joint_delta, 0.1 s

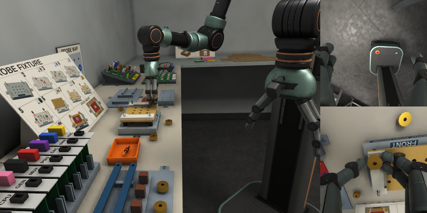R joints 9 12 92 12 -101 -44, 467 -307 82, 0 0 -100, 72 69 0, 27, tips 0 -22 145, 12 21 146, -12 22 147. L joints 13 -9 93 -10 -106 89, 484 182 114, 0 0 -100, 0 -100 0, 126, tips 0 75 145, 12 -74 147, -12 -74 147. Torso joints 880. Base. Camera 941 364 348, -56 -75 -35, -79 61 -5

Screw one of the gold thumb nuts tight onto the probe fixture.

R502500499500498208501t500501500i500500500m500500500 B500500500
